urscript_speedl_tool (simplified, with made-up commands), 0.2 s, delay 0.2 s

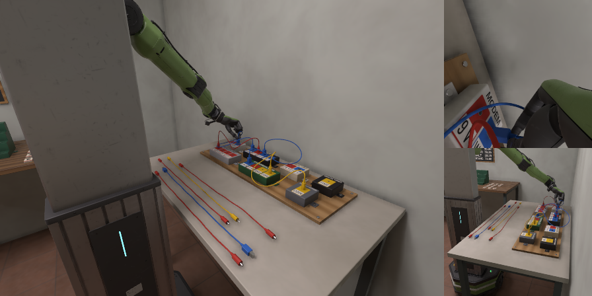R 85 366 1137, 44 72 -54, 79 -2 62, 0, tips 15 35 124, 17 53 125, 6 44 72, -10 40 64. Base. Camera 1258, -1 36 93, 100 2 0

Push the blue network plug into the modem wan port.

speedl(in_tool([0.011, -0.009, 0.018, -0.03, 0.00, -0.04]), a=5)
rq_move(255)
set_thumb([-0.002, 0.016, -0.004])
set_index([0.000, -0.014, -0.003])
set_middle([0.000, 0.000, -0.008])
set_ring([0.000, 0.000, -0.009])
set_base([0.000, 0.000, 0.00])
